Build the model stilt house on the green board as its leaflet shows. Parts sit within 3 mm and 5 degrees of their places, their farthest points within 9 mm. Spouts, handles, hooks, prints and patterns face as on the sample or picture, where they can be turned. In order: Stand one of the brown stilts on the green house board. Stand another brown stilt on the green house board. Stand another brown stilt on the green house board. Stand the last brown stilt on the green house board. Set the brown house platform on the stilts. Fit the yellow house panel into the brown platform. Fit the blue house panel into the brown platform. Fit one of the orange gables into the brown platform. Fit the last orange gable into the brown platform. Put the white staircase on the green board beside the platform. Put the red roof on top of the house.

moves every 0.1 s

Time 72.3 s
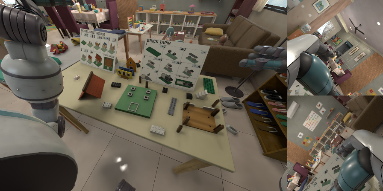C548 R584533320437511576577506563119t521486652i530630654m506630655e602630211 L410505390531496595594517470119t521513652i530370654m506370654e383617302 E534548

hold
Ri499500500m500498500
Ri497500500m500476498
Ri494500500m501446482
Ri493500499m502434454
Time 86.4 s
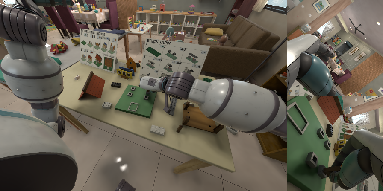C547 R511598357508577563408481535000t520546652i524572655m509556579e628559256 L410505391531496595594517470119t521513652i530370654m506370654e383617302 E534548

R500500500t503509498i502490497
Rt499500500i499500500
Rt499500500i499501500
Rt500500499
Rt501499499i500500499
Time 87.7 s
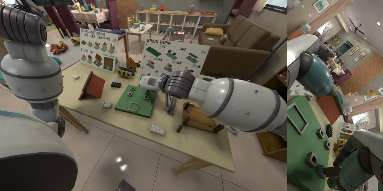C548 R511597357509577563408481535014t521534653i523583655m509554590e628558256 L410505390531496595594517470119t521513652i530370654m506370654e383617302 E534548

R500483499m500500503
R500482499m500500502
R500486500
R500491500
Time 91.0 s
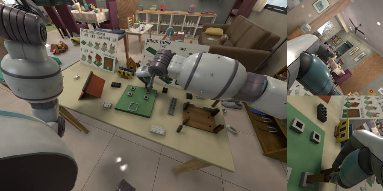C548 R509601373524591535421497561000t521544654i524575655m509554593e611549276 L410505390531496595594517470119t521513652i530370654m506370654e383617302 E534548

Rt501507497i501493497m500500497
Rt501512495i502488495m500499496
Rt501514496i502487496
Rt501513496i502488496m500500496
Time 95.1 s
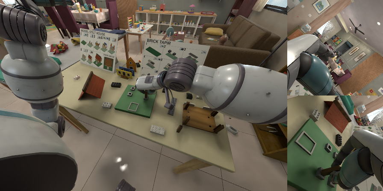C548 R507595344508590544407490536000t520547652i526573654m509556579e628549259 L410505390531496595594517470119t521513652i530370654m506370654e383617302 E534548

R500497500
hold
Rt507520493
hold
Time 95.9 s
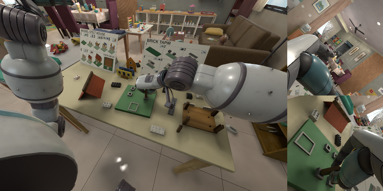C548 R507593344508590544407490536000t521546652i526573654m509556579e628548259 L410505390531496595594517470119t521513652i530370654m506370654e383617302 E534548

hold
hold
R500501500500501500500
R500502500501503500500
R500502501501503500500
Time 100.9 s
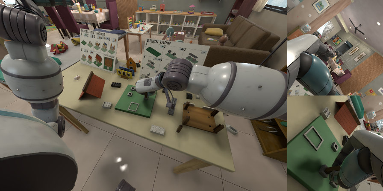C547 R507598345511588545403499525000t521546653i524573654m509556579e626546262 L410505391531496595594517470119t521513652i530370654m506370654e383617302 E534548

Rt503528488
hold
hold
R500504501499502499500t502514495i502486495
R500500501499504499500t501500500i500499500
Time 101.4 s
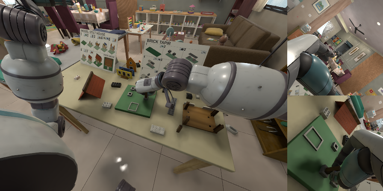C547 R507598345511589545404499526000t520546652i524573654m509556579e626546262 L410505391531496595594517470119t521513652i530370654m506370654e383617302 E534548

R500499501499504500500t501499500i500501500
hold
Rt500500499
Ri500501500
Rt500495500i499504500m500500501
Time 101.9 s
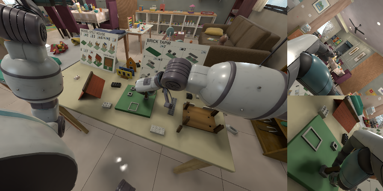C548 R508598344513589544405499530001t521544652i524575655m509556579e626546262 L410505390531496595594517470119t521513652i530370654m506370654e383617302 E534548

Rt500489501i498509500m500501504
Ri499508500m500499508
Rt500495500i499503500m500499505
R500498500i500499500m500499508
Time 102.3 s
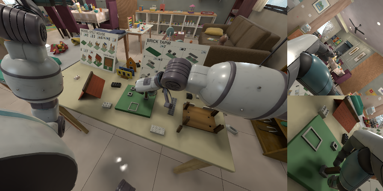C548 R508598344513589544405499530015t521534653i523584655m509555586e626546262 L410505390531496595594517470119t521513652i530370654m506370654e383617302 E534548

R500493500
R500486500m500499505
R501478500m500500502e501482501
R508475499500498500500m500500502
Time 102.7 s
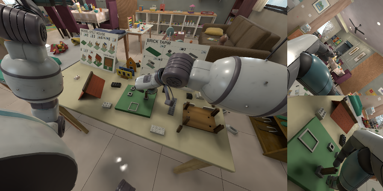C548 R508593344513589544405499530013t521535653i523582655m509554591e626542262 L410505390531496595594517470119t521513652i530370654m506370654e383617302 E534548

R521476497502494500500
R538482495503492501500
R551489493503491501500
R557494492503490501500e532500450
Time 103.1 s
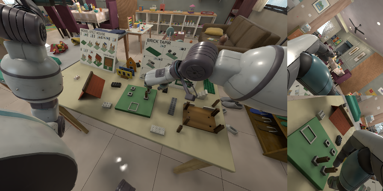C548 R521585343508587548402498520013t521535653i523582655m509554593e635538250 L410505390531496595594517470119t521513652i530370654m506370654e383617302 E534548

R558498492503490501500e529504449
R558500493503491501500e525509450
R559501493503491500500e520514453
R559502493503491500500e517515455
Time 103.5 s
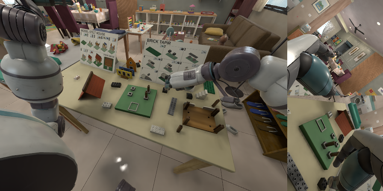C548 R544584339500585553400496506013t521535653i523582655m509554593e646541229 L410505390531496595594517470119t521513652i530370654m506370654e383617302 E534548

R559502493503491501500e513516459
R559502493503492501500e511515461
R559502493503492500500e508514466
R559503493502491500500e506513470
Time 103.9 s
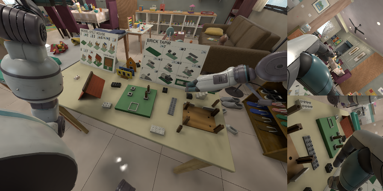C548 R568584336492582557400495493013t521535653i523582655m509554593e651547213 L410505390531496595594517470119t521513652i530370654m506370654e383617302 E534548

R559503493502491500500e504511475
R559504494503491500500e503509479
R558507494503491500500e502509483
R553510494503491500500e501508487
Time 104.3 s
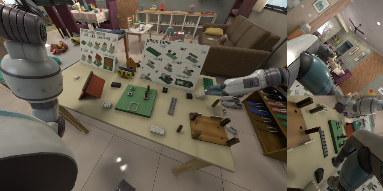C548 R592585333483579559402494480013t521535653i523582655m509554593e652552203 L410505390531496595594517470119t521513652i530370654m506370654e383617302 E534548

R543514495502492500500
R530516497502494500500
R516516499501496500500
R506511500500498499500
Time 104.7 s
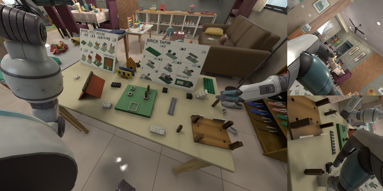C548 R604591331477577560405494470013t521534653i523582655m509554593e652556201 L410505390531496595594517470119t521513652i530370654m506370654e383617302 E534548

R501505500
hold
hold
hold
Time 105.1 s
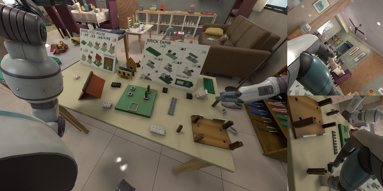C548 R605592331477577559405495470013t521535653i523582655m509554593e652556201 L410505390531496595594517470119t521513652i530370654m506370654e383617302 E534548

R500505500
R500510500
R500518500500499501500
R499521500i500499500e498508501
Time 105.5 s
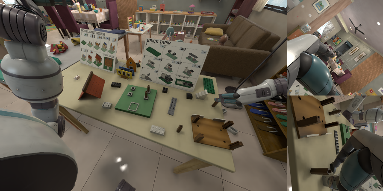C548 R605596331477577559405495470013t521535653i523582655m509554593e651558201 L410505390531496595594517470119t521513652i530370654m506370654e383617302 E534548

R499520500t500504500i500496500e499505500
R500513500
R500507500i500496500
Rt500503500i500496500
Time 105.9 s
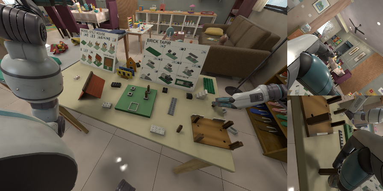C548 R605602331476577559405494469008t521538653i523578655m509554593e651560201 L410505390531496595594517470119t521513652i530370654m506370654e383617302 E534548

Ri500496500
Rt500503500i500495500
Rt500503500i500495500
Rt500503500i501495500
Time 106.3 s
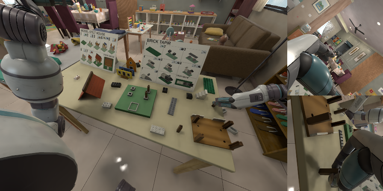C548 R605602331476577559405494469002t521541653i524573655m509554593e651560201 L410505390531496595594517470119t521513652i530370654m506370654e383617302 E534548

Rt500500501i500499500
Rt501503499i501495498m500500499
Rt501509497i501490496m500500496
Rt501514495i502487495
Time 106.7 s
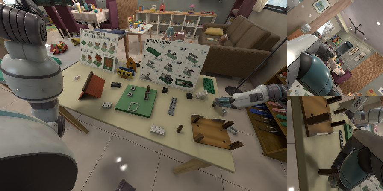C548 R605602331476577559405494469001t521541653i524570654m509555591e651560201 L410505390531496595594517470119t521513652i530370654m506370654e383617302 E534548

R500499500t501513496m500500496
R500495500i502488496m500500496
R499490501m500500496
R492483504500497500500m500500496
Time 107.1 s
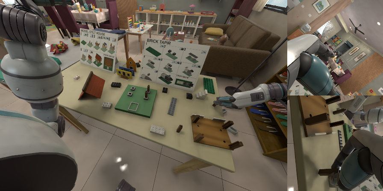C548 R604600331476577559405494469000t521542652i524570654m509555586e651559201 L410505390531496595594517470119t521513652i530370654m506370654e383617302 E534548

R482479508500493500500
R469480514500491500500m500500496e496492530
R459485519499490500500e493493537
R452489522499489500500t502512496m500500496e489497543
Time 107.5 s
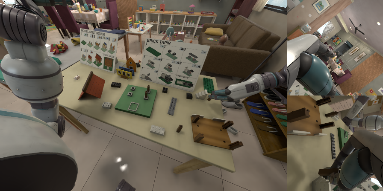C548 R595593335471577557408494460000t521542652i524570654m509555582e649557212 L410505390531496595594517470119t521513652i530370654m506370654e383617302 E534548

R450492523500489500500e486501545
R450493523500490500500e485501544
R450494522500490500500e483500544
R450495522500490500500e480500545
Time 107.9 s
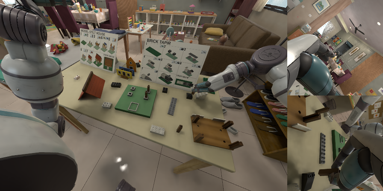C548 R572589346462577550416494445000t521543652i524570654m509555579e643557231 L410505390531497595594517470119t521513652i530370654m506370654e383617302 E534548

R449495522501490500500e478499544
R449495522501490500500e476499544
R449495521501490500500e473499545
R449495521500491500500e471498544
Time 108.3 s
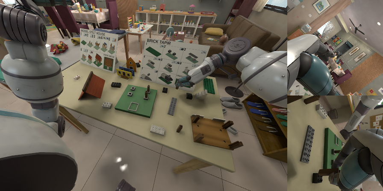C548 R551587355455577544425494434000t521543652i524570654m509555579e633556250 L410505390531497595594517470119t521513652i530370654m506370654e383617302 E534548

R449495520500491500500e469495543
R448495519500490500500e466496542
R448495518501490500500e464495541
R447495517501490500500e462496539
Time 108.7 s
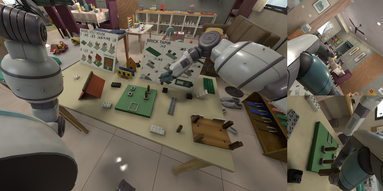C548 R529585363449577537436494424000t521543652i524570654m509555579e619555267 L410505390531497595594517470119t521513652i530370654m506370654e383617302 E534548

R447494515500490500500e460495537
R446495511500490500500e459495535
R446495507501490499500e460495531
R447497499501490499500e464497525
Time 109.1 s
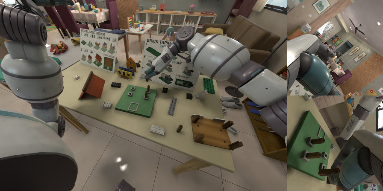C548 R509583367444577530446494416000t521543652i524570654m509555579e602553282 L410505391531497595594517470119t521513652i530370654m506370654e383617302 E534548

R449499491500490500500e469499520
R458507489500491500500e475503514
R469514491500492500500e481500511
R484516495500494500500e489497506
